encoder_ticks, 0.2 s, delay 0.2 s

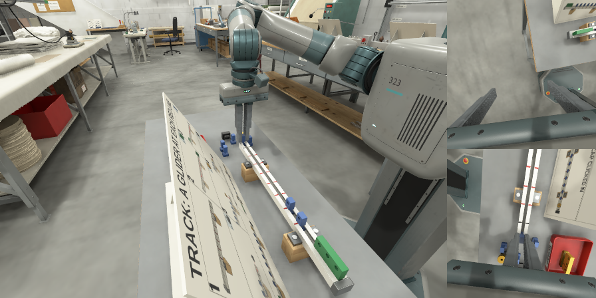R joints 116 39 -107 119 -72 81 -17, 505 -168 82, 0 0 -100, 100 5 0, 11. L joints 19 124 -2 119 128 -90 22, 348 492 239, 0 0 -100, 0 -100 0, 128. Torso joints 565. Base. Camera 686 381 416, -18 -82 -55, -97 23 -3
3370,2491,832,3407,1224,2965,1857,11,2262,3464,2022,3396,3500,1024,2298,128,565,0,0,2048

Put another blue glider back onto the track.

3366,2460,839,3401,1227,2959,1881,0,2263,3463,2022,3396,3499,1024,2297,128,565,0,0,2048
